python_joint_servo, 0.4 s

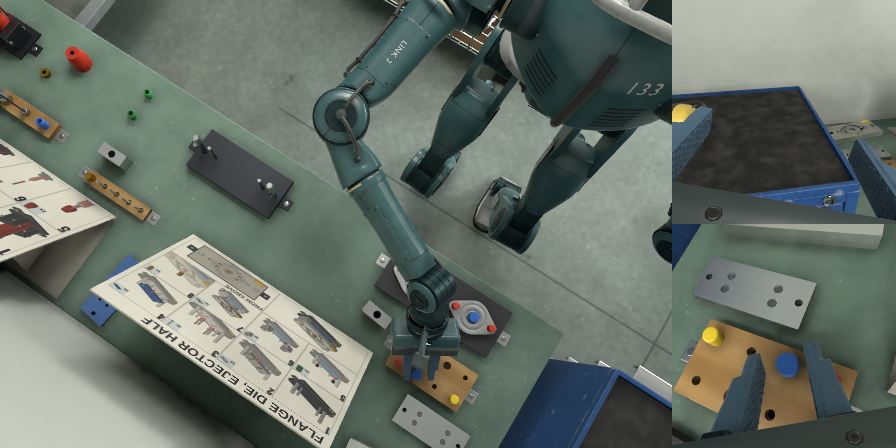R joints 79 14 -97 78 -128 47 48, 605 50 856, 56 36 -75, 53 -85 -1, 32. L joints 14 18 67 142 73 -95 148, 344 421 1117, 99 -13 -7, -15 -96 -25, 110. Torso joints 355. Base. Camera 620 -114 1902, -15 -10 -98, -55 84 0
right.servo_j([1.387, 0.242, -1.686, 1.364, -2.234, 0.813, 0.839])
right.gripper.move(0.032)
left.servo_j([0.236, 0.313, 1.166, 2.477, 1.282, -1.657, 2.582])
left.gripper.move(0.110)
torso.move(0.355)
base.move(0.000, 0.000, 0.000)

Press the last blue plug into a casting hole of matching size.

right.servo_j([1.351, 0.215, -1.694, 1.305, -2.255, 0.777, 0.829])
